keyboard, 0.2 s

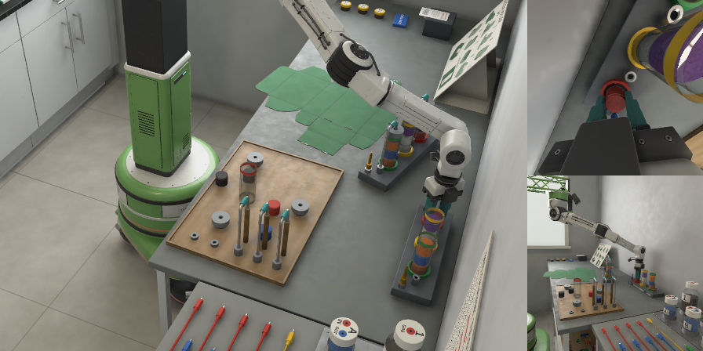R 542 1249 1329, 0 100 0, -94 0 -34, 35. Base. Camera 2121, 4 65 76, 100 -6 0

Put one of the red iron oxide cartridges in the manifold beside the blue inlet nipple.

> a1 f7 x5
